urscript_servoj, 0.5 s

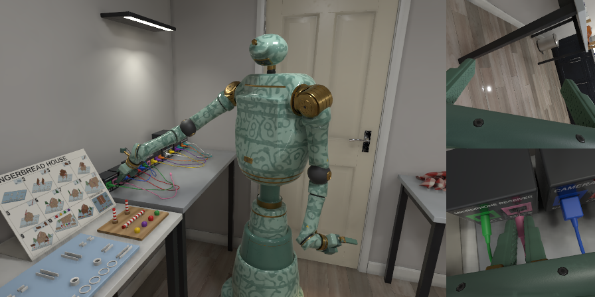R joints 46 34 -50 55 34 -74 -81, 594 -470 915, 40 -50 -77, -78 -62 0, 11. L joints -18 -2 9 39 8 -106 73, -166 320 691, -90 31 -32, -2 69 72, 110. Torso joints 461. Base. Camera 906 909 1437, -55 -80 -26, -83 56 1
servoj([0.8019, 0.5948, -0.8655, 0.9642, 0.5985, -1.2901, -1.4223]) # right
rq_move(230) # right
servoj([-0.3070, -0.0283, 0.1601, 0.6860, 0.1358, -1.8582, 1.2727]) # left
rq_move(0) # left
set_torso([0.461])
set_base([0.000, 0.000, 0.0000])

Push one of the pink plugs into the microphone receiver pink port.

servoj([0.8131, 0.5894, -0.8685, 0.9358, 0.5935, -1.2691, -1.4364]) # right
rq_move(254) # right
servoj([-0.3071, -0.0289, 0.1604, 0.6867, 0.1356, -1.8594, 1.2737]) # left
set_base([0.000, 0.000, 0.0002])
